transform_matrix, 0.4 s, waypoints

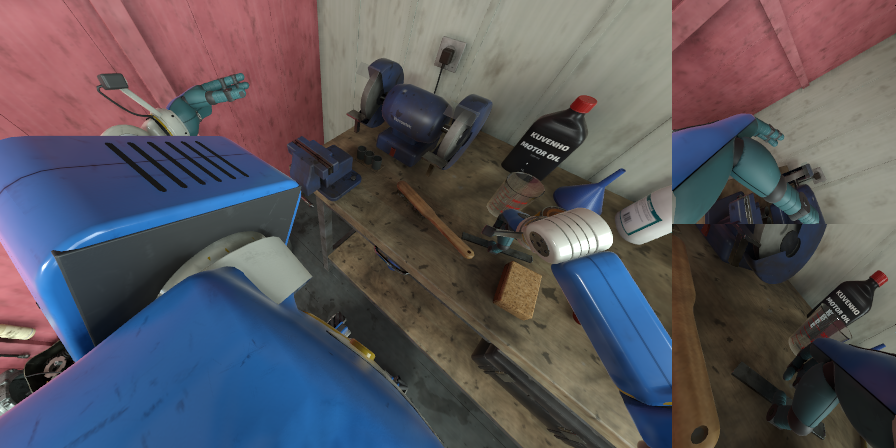R 568 -23 888, 0 0 -100, 96 29 0, 9, tips 17 29 107, 18 64 108, 7 43 72. L 288 518 1160, 90 -41 15, -44 -87 24, 96, tips 15 12 123, 21 -106 124, 4 -106 125. Base. Head 46 57. Camera 101 52 1381, 38 39 -84, 72 -69 0
right matrix: -0.293 0.956 -0.001 0.568 0.956 0.293 0.001 -0.023 0.001 -0.001 -1.000 0.888; gripper: 0.009; thumb: 0.017 0.029 0.107; index: 0.018 0.064 0.108; middle: 0.007 0.043 0.072
left matrix: -0.029 -0.438 0.899 0.288 0.280 -0.867 -0.413 0.518 0.960 0.240 0.148 1.160; gripper: 0.096; thumb: 0.015 0.012 0.123; index: 0.021 -0.106 0.124; middle: 0.004 -0.106 0.125
base: 0.000 0.000 0.000
head: 0.803 0.993

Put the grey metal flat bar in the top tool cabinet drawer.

right matrix: -0.366 0.931 -0.002 0.561 0.931 0.366 -0.003 -0.035 -0.002 -0.003 -1.000 0.890; gripper: 0.020; thumb: 0.016 0.023 0.106; index: 0.016 0.072 0.108; middle: 0.007 0.042 0.073
left matrix: -0.030 -0.438 0.899 0.287 0.279 -0.867 -0.413 0.517 0.960 0.238 0.148 1.160
